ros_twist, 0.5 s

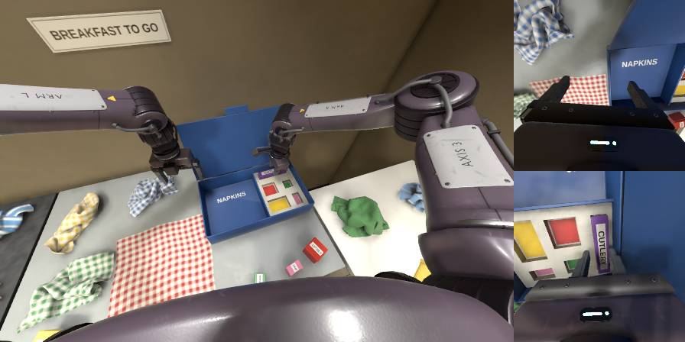R 576 -146 95, 16 3 -99, 97 18 16, 35. L 509 193 183, 0 0 -100, 0 -100 0, 110. Base. Head -8 52. Camera 132 -10 670, 61 -9 -79, -14 -99 0

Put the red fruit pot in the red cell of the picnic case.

right_twist: {linear: {x: -0.018, y: -0.004, z: 0.049}, angular: {x: 0.00, y: 0.00, z: 0.00}}
right_gripper: {position: 0.035}
left_twist: {linear: {x: -0.001, y: 0.000, z: 0.000}, angular: {x: 0.00, y: 0.00, z: 0.00}}
left_gripper: {position: 0.110}
cmd_vel: {linear: {x: 0.000, y: 0.000}, angular: {z: 0.000}}
head: {pan: 0.00, tilt: 0.00}
